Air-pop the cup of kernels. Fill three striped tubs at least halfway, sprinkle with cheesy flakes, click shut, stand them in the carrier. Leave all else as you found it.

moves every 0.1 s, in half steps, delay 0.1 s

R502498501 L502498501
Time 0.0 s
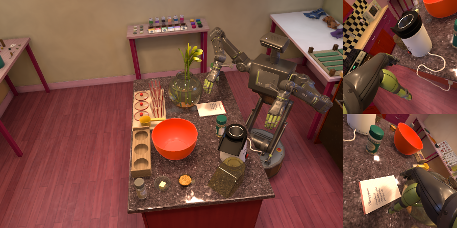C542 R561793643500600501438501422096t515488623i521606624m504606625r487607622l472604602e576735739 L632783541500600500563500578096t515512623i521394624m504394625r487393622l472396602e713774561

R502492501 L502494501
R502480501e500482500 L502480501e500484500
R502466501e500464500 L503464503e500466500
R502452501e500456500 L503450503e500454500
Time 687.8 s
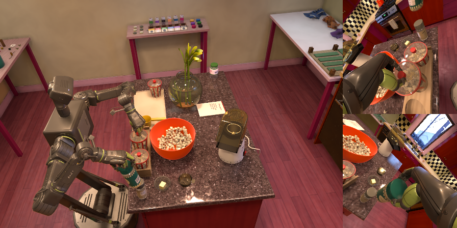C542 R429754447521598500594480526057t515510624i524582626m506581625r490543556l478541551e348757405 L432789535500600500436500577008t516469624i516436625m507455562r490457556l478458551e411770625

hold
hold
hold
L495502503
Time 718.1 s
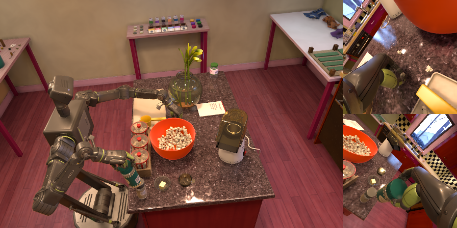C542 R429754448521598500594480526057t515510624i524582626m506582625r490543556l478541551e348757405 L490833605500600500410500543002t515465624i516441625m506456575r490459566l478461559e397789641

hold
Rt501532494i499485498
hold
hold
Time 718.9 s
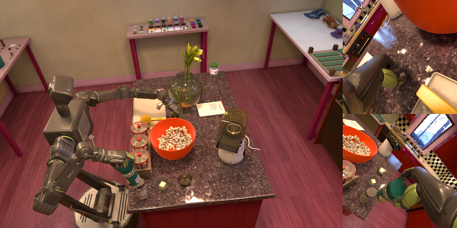C542 R429754448521598500594480526057t515510624i524582626m506582625r490543556l478541551e348757405 L490833605500600500410500543002t515465624i516441625m506456575r490459566l478461559e397789641

hold
hold
Lt500495500i501505500
Rt503533494
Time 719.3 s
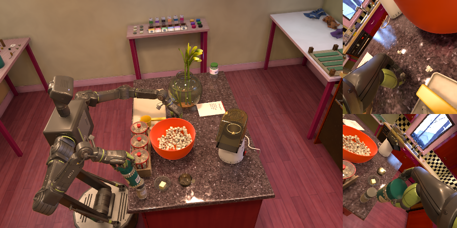C542 R429754448521598500594480526057t515510624i524582626m506582625r490543556l478541551e348757405 L490833605500600500410500543002t515465624i516441625m506456575r490459566l478461559e397789641

Lt500495500i501505500
Lt500495500i501505500
Lt500495500i500505499
Lt500494500i501506499
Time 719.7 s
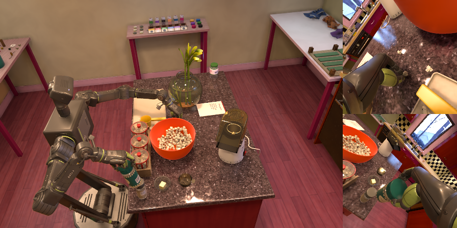C542 R429754448521598500594480526057t515510624i524582626m506582625r490543556l478541551e348757405 L490833605500600500410500543000t515460625i517446626m506456575r490459566l478461559e397789641

Rt503534493i498484498 Lt500494499i501506498
Lt500494499
Lt500495498i500505499m500500499
Lm500500497r500500498l500500498
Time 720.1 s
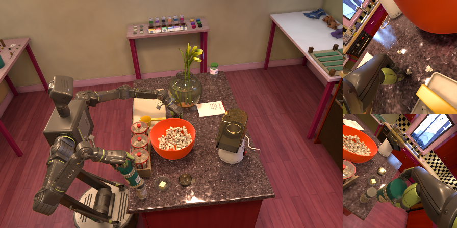C542 R429754448521598500594480526057t515510624i524582626m506581625r490543556l478541551e348757405 L490833605500600500410500543000t515458626i517447626m506456575r490459566l478461559e397789641

hold
Lt501495498
Lt501495498i501503499
Lt501496498i501502499
hold
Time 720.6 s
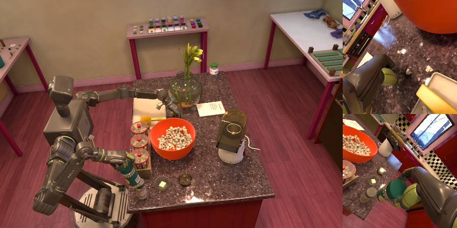C542 R429754448521598500594480526057t515510624i524582626m506581625r490543556l478541551e348757405 L490833605500600500410500543000t514460625i517449625m506456572r490460564l478461558e397789641

Lt500497499i500499500m500500501r500500501l501500501
Lt500497499
Lm500500502r500500502
Lt500497499l500500501
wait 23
L498496500
L498486500t500500499i499495501
L496470499t500511500i498483502
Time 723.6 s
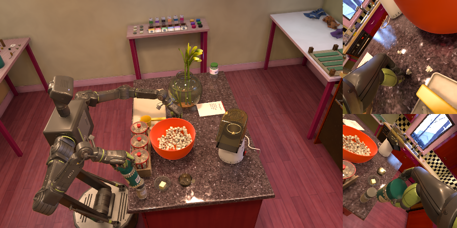C542 R429754448521598500594480526057t515510624i524582626m506581625r490543556l478541551e348757405 L490833605500600500410500543000t514462625i517450625m506456574r490460566l479461559e397789641

L495448497t500523500i498473502
L492428490t500524500i498471501
L488418483i499479498
L484422480t501507499i500492498
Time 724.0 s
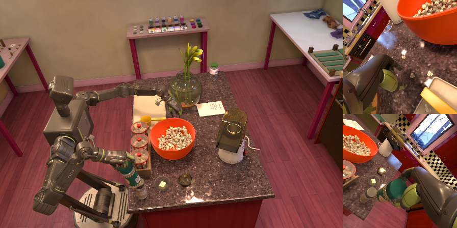C542 R429754448521598500594480526057t515510624i524582626m506581625r490543556l478541551e348757405 L489821603500600501410500543028t514483625i515423628m506456574r490460566l479461559e398785642

L488442483t500502499
L490462489i500502499
L495480495t500499500
hold
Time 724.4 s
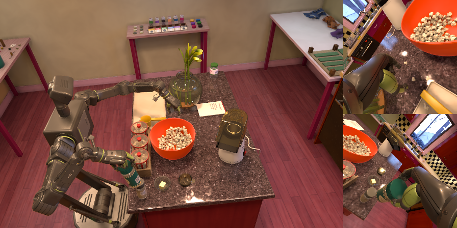C542 R429754448521598500594480526057t515510624i524582626m506581625r490543556l478541551e348757405 L487810600500600501410500543033t515487624i515420626m506456574r490460566l479461559e399781642

hold
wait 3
L496500501
hold
hold
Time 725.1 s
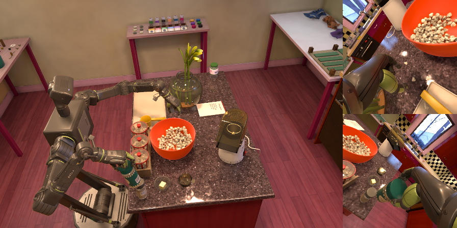C542 R429754448521598500594480526057t515510624i524582626m506581625r490543556l478541551e348757405 L487810600500600501410500543032t515486624i515420625m506456574r490460566l479461559e399780642

hold
Lt500501500i500499500m500500501
Lt500506501i502492501m499499512
Rt504534493 Lt500516501i505486501m498486535
Lt500522499i505479499m499463546
Lt500520498i506482498m501443537
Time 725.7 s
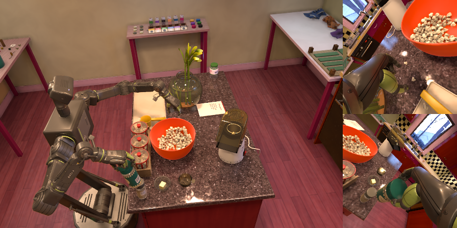C542 R429754448521598500594480526057t516510624i524582626m506581625r490543556l478541551e348757405 L487810600500600501410500543043t515492625i517413626m506455589r490460566l479461559e399780642

Li505488498m502457518
Lm501474502
Lm500488499
hold
